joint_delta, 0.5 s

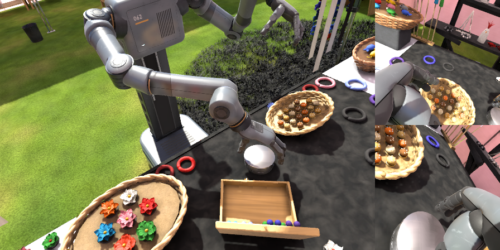R joints 72 23 -66 54 74 -46 -3, 752 1 65, 5 -3 -100, 70 71 2, 96, tips 17 -12 122, 29 102 125, 6 107 125, -18 107 121. L joints 7 44 18 135 54 -88 81, 528 300 276, 32 -69 -66, -81 -55 19, 96, tips 17 13 122, 29 -106 124, 6 -107 125, -18 -107 121. Torso joints 563. Camera 1076 -382 662, -66 31 -68, 53 84 -14

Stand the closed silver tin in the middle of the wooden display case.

R470527397628206543666500t500500500i500504498m500500500r500500500
